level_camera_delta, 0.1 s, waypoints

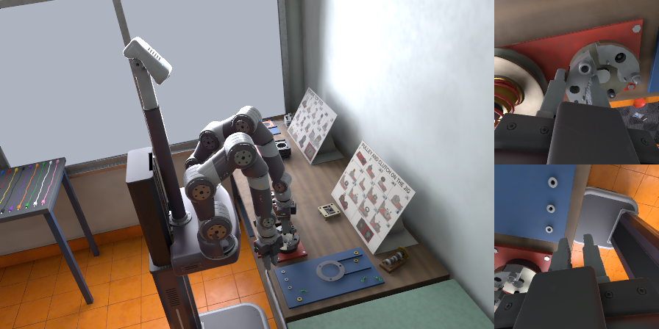R -39 1097 1065, -1 100 0, -82 -1 -58, 21. L 33 1110 1273, 1 100 0, -15 0 -99, 31. Base. Camera 1188, -6 53 85, 99 11 0

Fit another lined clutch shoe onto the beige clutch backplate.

R500500501500500499500 L500507499500499500469 B500499500
